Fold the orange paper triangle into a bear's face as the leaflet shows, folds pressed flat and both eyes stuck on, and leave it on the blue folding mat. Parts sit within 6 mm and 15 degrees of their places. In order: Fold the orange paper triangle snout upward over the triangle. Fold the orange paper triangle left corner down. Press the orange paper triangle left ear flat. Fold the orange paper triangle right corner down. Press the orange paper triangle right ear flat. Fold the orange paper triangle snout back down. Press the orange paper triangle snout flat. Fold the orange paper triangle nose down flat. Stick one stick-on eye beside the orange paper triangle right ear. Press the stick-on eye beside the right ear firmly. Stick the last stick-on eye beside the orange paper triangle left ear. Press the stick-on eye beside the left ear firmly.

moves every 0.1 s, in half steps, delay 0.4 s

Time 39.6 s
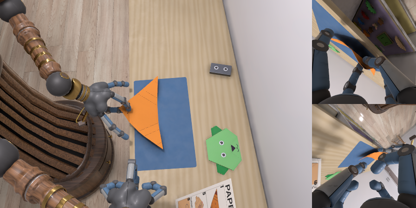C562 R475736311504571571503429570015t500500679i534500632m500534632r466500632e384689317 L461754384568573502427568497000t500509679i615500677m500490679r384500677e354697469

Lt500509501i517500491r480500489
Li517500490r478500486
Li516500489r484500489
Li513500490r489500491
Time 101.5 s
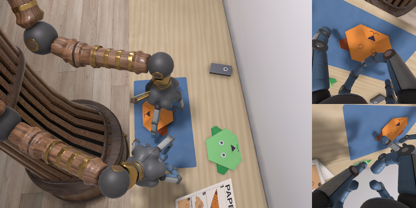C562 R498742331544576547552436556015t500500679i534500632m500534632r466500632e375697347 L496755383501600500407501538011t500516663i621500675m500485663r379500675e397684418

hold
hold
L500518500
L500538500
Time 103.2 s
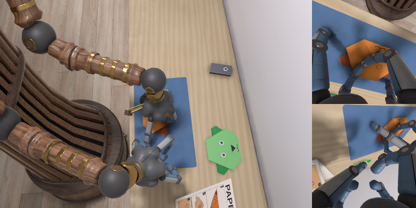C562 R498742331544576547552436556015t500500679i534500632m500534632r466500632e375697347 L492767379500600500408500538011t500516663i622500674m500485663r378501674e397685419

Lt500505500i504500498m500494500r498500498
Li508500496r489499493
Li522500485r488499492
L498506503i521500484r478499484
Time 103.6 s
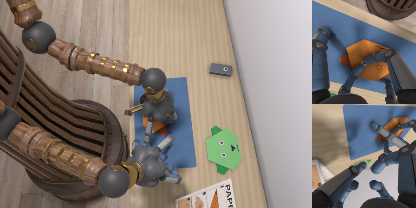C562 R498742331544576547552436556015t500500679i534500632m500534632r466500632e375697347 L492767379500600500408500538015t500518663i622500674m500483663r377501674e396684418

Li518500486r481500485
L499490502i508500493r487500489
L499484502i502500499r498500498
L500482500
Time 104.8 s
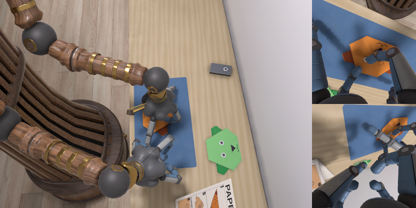C562 R498742331544576547552436556015t500500679i534500632m500534632r466500632e375697347 L496764377500600500408500538025t500522663i646500657m500478663r355500658e400682415

L497508501
L499508502
Lt500501503
hold
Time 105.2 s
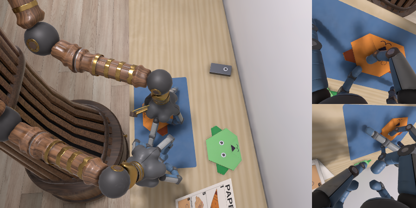C562 R498742331544576547552436556015t500500679i534500632m500534632r466500632e375697347 L497767377500600500408500538024t500522662i646500657m500478663r356500659e401682415

L500504500t500502504
L499494502
L502482504t500503504
L516476512498502499500t500503503
L534470521498504499500t500501500
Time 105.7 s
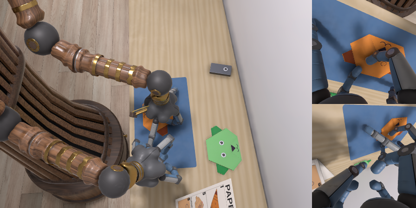C562 R498742331544576547552436556015t500500679i534500632m500534632r466500632e375697347 L496768377500600500408500538023t500521661i646500657m500478663r356500659e401682415

L553464532499510502500t500499498
L567458541499514502500e557474483
L575460546497516501500e564470487
L580466546497518501500e573468495
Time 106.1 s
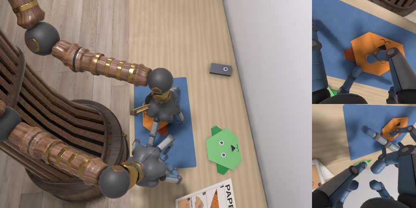C562 R498742331544576547552436556015t500500679i534500632m500534632r466500632e375697347 L499764379500600500408500540026t500524665i646500657m500478663r356500659e403681415

L584480551497518501500e583464502
L584496551497516501500
L582504550497516501500
L577504547498514499500
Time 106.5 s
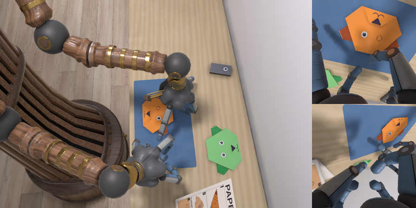C562 R498742331544576547552436556015t500500679i534500632m500534632r466500632e375697347 L515756387499600498413500550025t500523663i646500657m500478663r356500659e417675413

L567502541498510499500
L556502534499506497500
L543500529499502497500
L532500520
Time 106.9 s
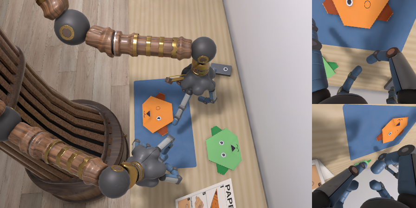C562 R498742331544576547552436556015t500500679i534500632m500534632r466500632e375697347 L534755398496600496421499561025t500523663i646500657m500478663r356500659e437666417

L517498510
hold
L496498502
hold
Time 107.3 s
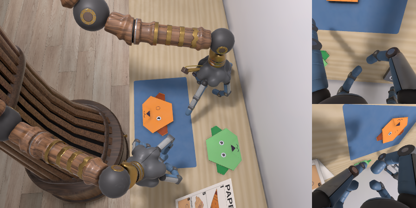C562 R498742331544576547552436556015t500500679i534500632m500534632r466500632e375697347 L546756405496600496423500564025t500523663i646500657m500478663r356500659e449659422

L496502502
L496514500
L495528497
L497530498
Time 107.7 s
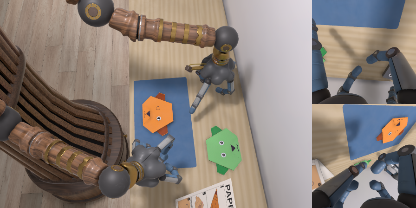C562 R498742331544576547552436556015t500500679i534500632m500534632r466500632e375697347 L548756406497600496423500564025t500523663i646500657m500478663r356500659e450659422

L496524500
L495518501
L495512501
L492504502
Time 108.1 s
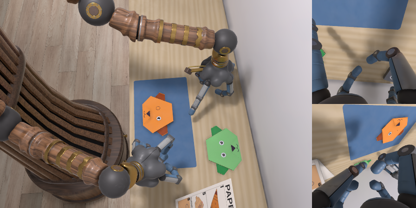C562 R498742331544576547552436556015t500500679i534500632m500534632r466500632e375697347 L547761405496600496423500564025t500523663i646500657m500478663r356500659e452658424

L488500504
L482500506
L477498507r498500498
L475498506
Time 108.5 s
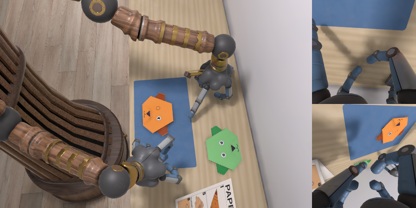C562 R498742331544576547552436556015t500500679i534500632m500534632r466500632e375697347 L547765405497600496423500564025t500523663i646500657m500478663r356500659e452658425

L475500506
L477500507r498502498e482510491
L479500508r496503496
L482500506r498504498
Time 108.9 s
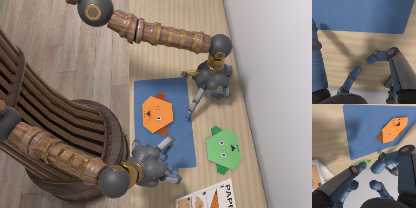C562 R498742331544576547552436556015t500500679i534500632m500534632r466500632e375697347 L544765406497600496423500564025t500523663i646500657m500478663r355499658e446663424

L487498506r498505498
L493492503
L500484504t500501500m500499500
L508468514500496500500r500500499
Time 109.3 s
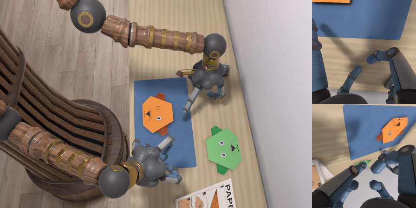C562 R498742331544576547552436556015t500500679i534500632m500534632r466500632e375697347 L540765407497600496424500565025t500523663i646500657m500478663r353498657e441666422

L516454528500492500500r499498499
L529454548501486498500
L539464566504480498500r498498498
L544474574504478498500r497499497
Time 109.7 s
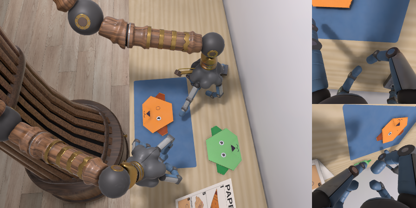C562 R498742331544576547552436556015t500500679i534500632m500534632r466500632e375697347 L539762407497600496423500564026t500523663i646500657m500477663r354502657e440667421

L546482575504478498500
L539486566503482499500
L534486556503486499500
L524490545502492497500e535478516
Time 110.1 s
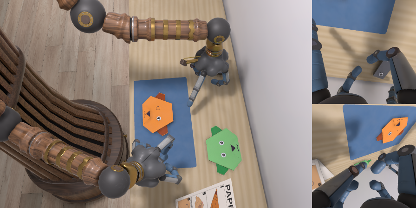C562 R498742331544576547552436556015t500500679i534500632m500534632r466500632e375697347 L547754419499600498416500554027t500523663i646500657m500477663r356500659e446664425

L517490534501496498500e525480513
L507494519501498498500
hold
hold
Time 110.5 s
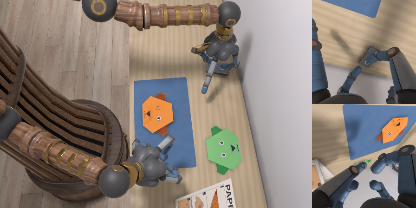C562 R498742331544576547552436556015t500500679i534500632m500534632r466500632e375697347 L556751433499600500410500543027t500523663i646500657m500477663r356500660e454659430

hold
L507514500499500497500
L517530499500500496500
L516538500500500496500
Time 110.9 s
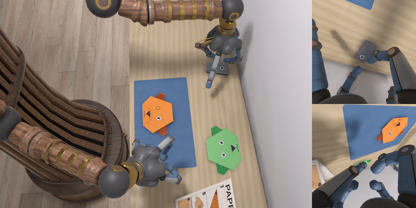C562 R498742331544576547552436556015t500500679i534500632m500534632r466500632e375697347 L558750436500600500409500542027t500523663i646500657m500477663r356500660e455659431

L512540500
L503538502499500497500
L499530502
L495522501
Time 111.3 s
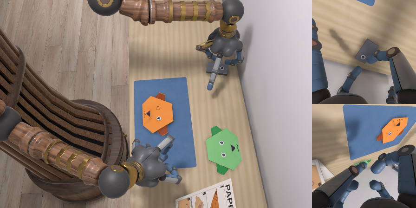C562 R498742331544576547552436556015t500500679i534500632m500534632r466500632e375697347 L561755435502600500409502542027t500523663i646500657m500477663r356500660e459656434

L496514502
L496510502
L496506502
hold
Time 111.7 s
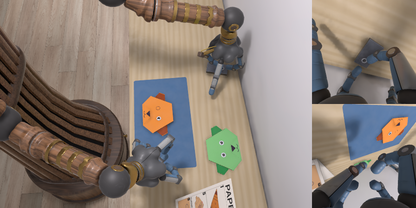C562 R498742331544576547552436556015t500500679i534500632m500534632r466500632e375697347 L562764435503600500409503542027t500523663i646500657m500477663r356500660e463654439

hold
Lt500499501m500503500r498500498
Lt500496501m500505500
hold
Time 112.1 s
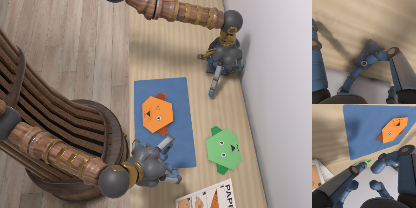C562 R498742331544576547552436556015t500500679i534500632m500534632r466500632e375697347 L562766435503600500409503542026t500523662i646500657m500477663r356500660e464653441

Lt500497501m500505500
Lt500496501m500505500
hold
Lt500499501m500505500
Lt500502501m500505500
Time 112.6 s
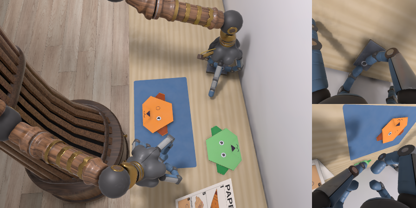C562 R498742331544576547552436556015t500500679i534500632m500534632r466500632e375697347 L562766435503600500409503542018t500519662i646500657m500481663r357500661e464653441

Lt500499499i499500501m500502498
Lt500496498i495500504m500504496r501500501
L495500501t500496498i493500506r505500504
L495494501i492500506r507500505
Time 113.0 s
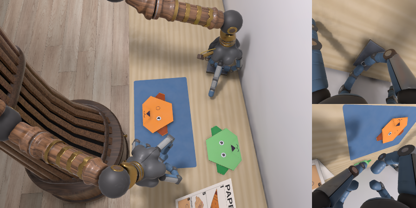C562 R498742331544576547552436556015t500500679i534500632m500534632r466500632e375697347 L562766435503600500409503542011t500516662i646500657m500485663r357500661e464653441

L495488501i492500506r507500505
L496480502i492500506r507500505
L493476500i492500505r508500505
L475474487i492500505r508500505
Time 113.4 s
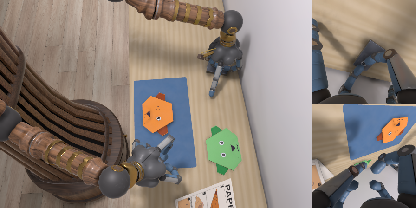C562 R498742331544576547552436556015t500500679i534500632m500534632r466500632e375697347 L562766435503600500409503542011t500516662i641500662m500485663r361500663e464653441

L455470475500498500500i492500505
L437464464500492500500i492500505r506500503
L429462459500484500500e424540444
L425474457499474502500i496500502r505500502
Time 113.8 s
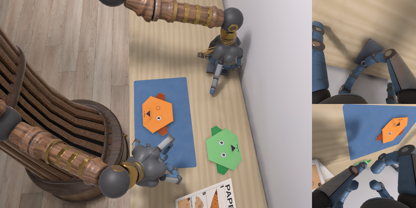C562 R498742331544576547552436556015t500500679i534500632m500534632r466500632e375697347 L561762435503600500409503542011t500516662i631500669m500485663r370500670e458657435

L425490457500468504500
L427500458500466504500
L428502456499466502500
L428504456499466502500
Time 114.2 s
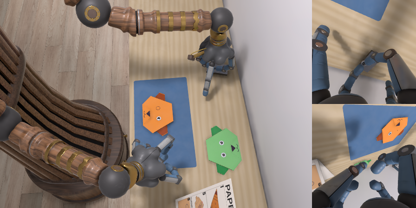C562 R498742331544576547552436556015t500500679i534500632m500534632r466500632e375697347 L548754426504600500406504534011t500516662i623500674m500485663r377500673e439668423

L425504457498466503500e443514475
L427502458498466503500
L428502456500466504500
L428502456501466503500
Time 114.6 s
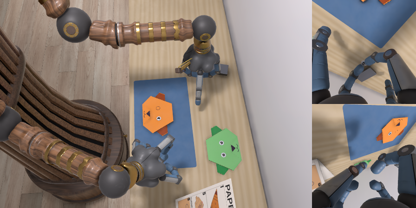C562 R498742331544576547552436556015t500500679i534500632m500534632r466500632e375697347 L532754417503600500400503508011t500516662i621500674m500485663r379500674e424675418

L429502459499466502500
L431502460498468503500
L433504459500470504500e451504484
L437502462501478503500e453502485
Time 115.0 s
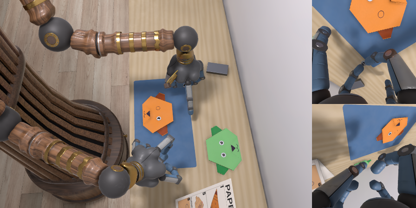C562 R498742331544576547552436556015t500500679i534500632m500534632r466500632e375697347 L516755406502600500402502481011t500516662i622500674m500485663r379500674e409679414

L442500465499486502500
L453500474
L465500481499498502500
L480502490
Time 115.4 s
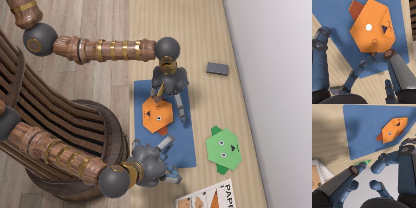C562 R498742331544576547552436556015t500500679i534500632m500534632r466500632e375697347 L501756397501600500409501458011t500516662i622500674m500485663r379500674e396681412

L494500499
hold
hold
L499518502
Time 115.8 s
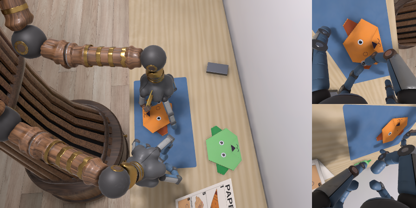C562 R498742331544576547552436556015t500500679i534500632m500534632r466500632e375697347 L492756391501600500411500453011t500516662i622500674m500485663r379500674e389682413

L499538502
L499540502
L499532502
L499524502
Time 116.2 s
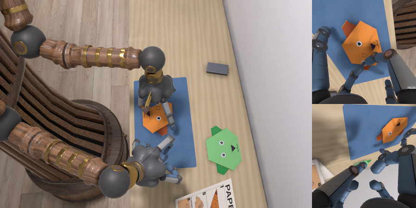C562 R498742331544576547552436556015t500500679i534500632m500534632r466500632e375697347 L492756391500600500411500454011t500516662i622500674m500485663r379500674e390682413

L497518501
L497512501
L497508501
L499508502
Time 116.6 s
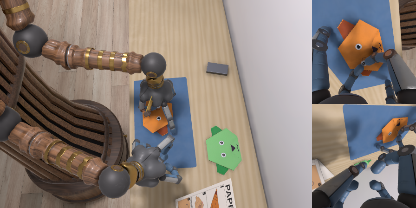C562 R498742331544576547552436556015t500500679i534500632m500534632r466500632e375697347 L492765391500600500411500454011t500516662i622500674m500485663r379500674e391683415

L498508503i499500500m500503498
Lt500499499i499500500m500501499r501500501
Lt500501500i500500501m500499500r501500500
L498508503500500500500t500502500i500500501
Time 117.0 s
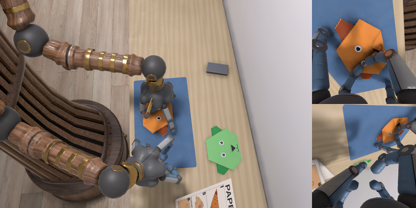C562 R498742331544576547552436556015t500500679i534500632m500534632r466500632e375697347 L492767391500600500411500454011t500516662i622500674m500485663r378500673e391683415

Lt500503500m500498500
Lt500503500m500497500r501500501
Lt500505500i502500498m500494500r496500499
Lt500503500i512500492m500494500r491500495
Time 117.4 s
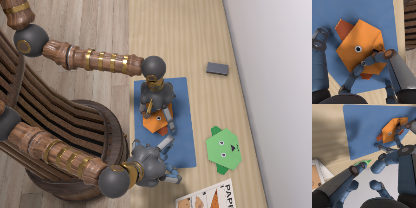C562 R498742331544576547552436556015t500500679i534500632m500534632r466500632e375697347 L492767391500600500411500454012t500516662i623500674m500485662r377500673e391683415

Li514500491r485500491
Li523500483r484500489
L496498502r482500486
L496490502i510500492r489500491
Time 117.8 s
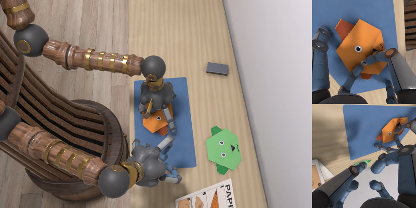C562 R498742331544576547552436556015t500500679i534500632m500534632r466500632e375697347 L492767391500600500411500454021t500521662i623500673m500481662r375500672e391683415

L499484502i502500499r496500496
L501482503
L504484505r501500501
L512490507
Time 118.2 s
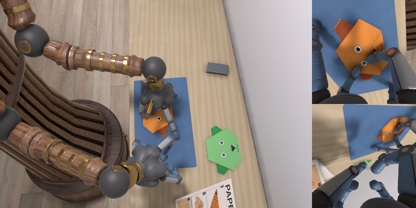C562 R498742331544576547552436556015t500500679i534500632m500534632r466500632e375697347 L492768391500600500411500454024t500522662i646500657m500478662r355500659e391683415

L519496511
L516502512
L508508507
L502512504e507496492
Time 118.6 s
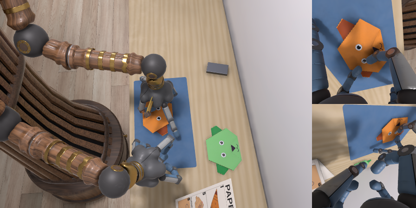C562 R498742331544576547552436556015t500500679i534500632m500534632r466500632e375697347 L493765392500600500411500454025t500522662i646500658m500478662r354500657e392683415

L499514502
L496512502
L498508503t500501501
hold
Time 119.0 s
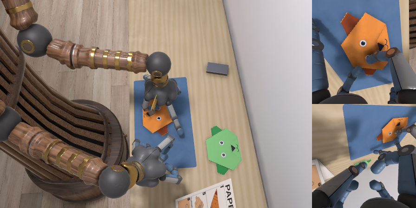C562 R498742331544576547552436556015t500500679i534500632m500534632r466500632e375697347 L496766393500600500411500454025t500522662i645500658m500478662r354500657e395682414

L500506504t500502503
hold
L500504504t500503504
L500494504
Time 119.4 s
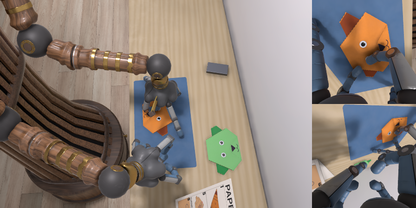C562 R498742331544576547552436556015t500500679i534500632m500534632r466500632e375697347 L496768393500600500411500454024t500521661i645500658m500478662r354500657e395682414

L500480504t500507504m500496500
L497458505t500513503m500491500
L495436509498500496500t500513503m500486505
L493424512493500489500t500514507m500486508
L491420518488500481500t500506505m500490508e452518525
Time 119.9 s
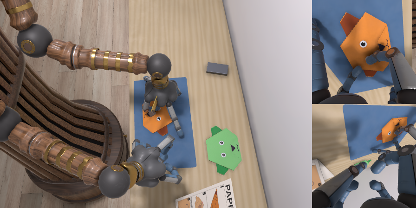C562 R498742331544576547552436556015t500500679i534500632m500534632r466500632e375697347 L497767393500600500411500454026t500523664i645500658m500478662r354500657e395682413

L488428528487500478500t500504504
L484440537487500478500t500500501e446522542
L488454535489500484500t500502502e454510519
L493470524493500489500t500501500e469496490
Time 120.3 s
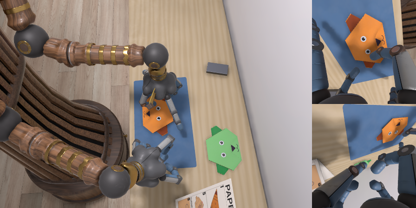C562 R498742331544576547552436556015t500500679i534500632m500534632r466500632e375697347 L496752395506600496411504454056t500539669i645500658m500463668r354500657e387685417

L498478515494500491500t500499499e475476449
L495482516495500492500e475452410
L491482518497500493500t500499499e479448412
L490482517497498493500e483462443
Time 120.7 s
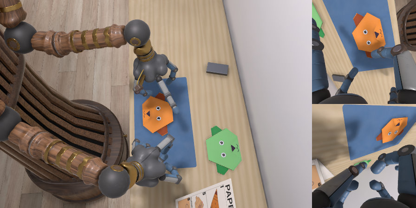C562 R498742331544576547552436556015t500500679i534500632m500534632r466500632e375697347 L494740401521597487413513453061t500541672i645500658m500460671r354500657e376688422

L490476524496498491500e483464447
L490468531494500487500e483456440
L490466529492500486500e484458450
L490472524493500489500e489470465
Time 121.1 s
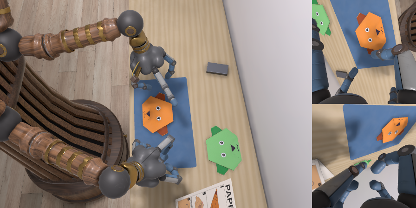C562 R498742331544576547552435556015t500500679i534500632m500534632r466500632e375697347 L493736404527595483413516453060t500539671i645500658m500460671r354500657e371678406

L493484515497498493500e495482481
L496494507e500494493
Le501498498
hold
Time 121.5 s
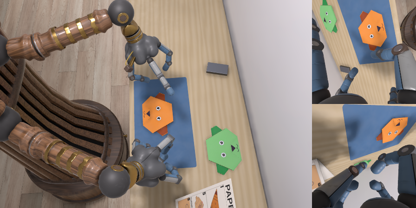C562 R498742331544576547552436556015t500500679i534500632m500534632r466500632e375697347 L492729410536591477415521452060t500540671i645500658m500460671r354500657e367670395

hold
hold
hold
hold
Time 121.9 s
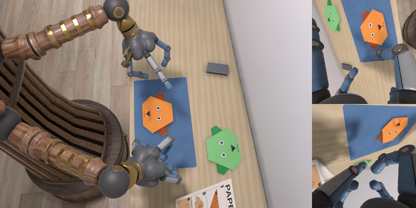C562 R498742331544576547552436556015t500500679i534500632m500534632r466500632e375697347 L492728411537590477416522451060t500540671i645500658m500460671r354500657e366669394

hold
hold
hold
hold
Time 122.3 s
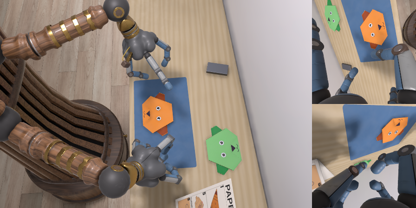C562 R498742331544576547552436556015t500500679i534500632m500534632r466500632e375697347 L491728411537590477416522451060t500540671i645500658m500460671r354500657e366669394

hold
hold
hold
hold
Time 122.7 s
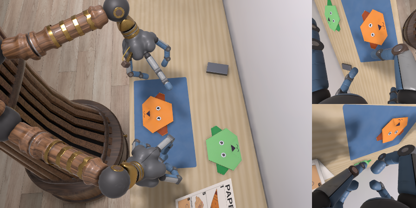C562 R498742331544576547552436556015t500500679i534500632m500534632r466500632e375697347 L491728411537590477416522451060t500540671i645500658m500460671r354500657e366669394

done
